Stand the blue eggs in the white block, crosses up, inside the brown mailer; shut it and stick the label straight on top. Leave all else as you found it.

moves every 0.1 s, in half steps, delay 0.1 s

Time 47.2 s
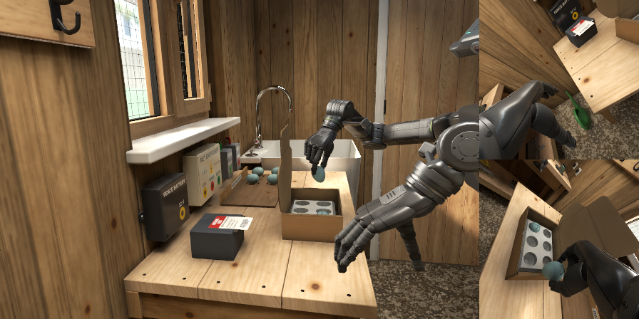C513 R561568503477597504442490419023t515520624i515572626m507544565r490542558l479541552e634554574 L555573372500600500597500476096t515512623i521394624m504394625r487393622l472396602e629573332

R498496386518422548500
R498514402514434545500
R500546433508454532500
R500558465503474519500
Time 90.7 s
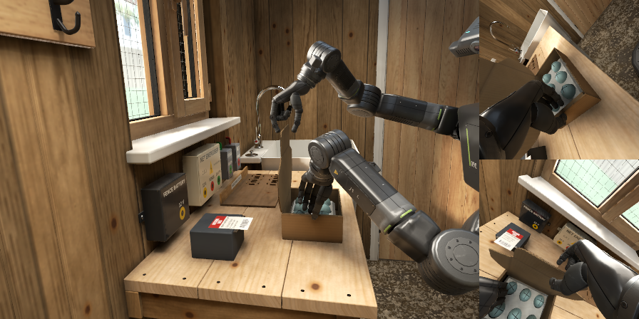C513 R533530484497600492403499525018t515524624i515569625m507544573r490541565l479539559e608516534 L546583451475597507475500403020t515469623i521435624m504433624r488432622l472430609e589577375

Rt500501500i500499500m500500501r500500501
Rt500507498i500494498m500500498r500501498l500500499
Rt500501500i499500500m499500500r500501500l501500500 Lt500501500
Rr500500501
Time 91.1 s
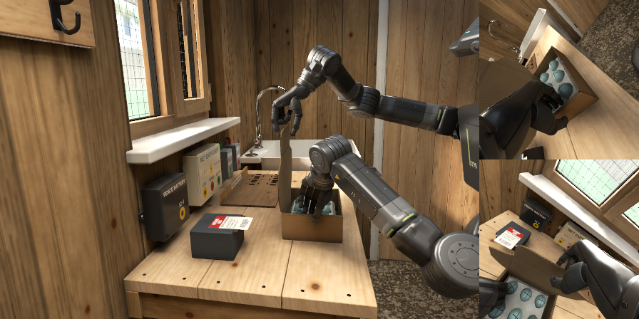C513 R533533484497600492403499525010t515529624i516564625m507543574r490540565l478539559e608517535 L546585450475597507475500403025t515473624i521433625m504433625r488432622l472430609e590578375

Ri500503501m500500501l500500501
Rt500504500i501496500 Lt500496500i500505500m500505500r500505500l500505500
hold
Rt500505500i500495500 Lt500496500i500506500m500505500r500505500l500506500
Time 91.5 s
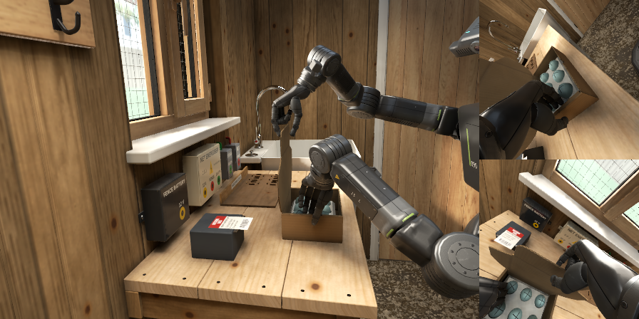C513 R533533484497600492403499525009t515529624i516564625m506543574r490540566l478539560e608517535 L546585450475597507475500403024t515473624i521434626m504434625r488433622l472431609e590578375

Rt500504500i500496500 Lt500496500i500506500m500505500r500505500l500506500
Rt500503500i500496500 Li500506500m500505500r500505500l500506500
Rt500504500i501495500 Lt500496500i500506500m500505500r500505500l500506500
Rt500504500i501495500 Lt500496500i500506500m500506500r500505500l500506500
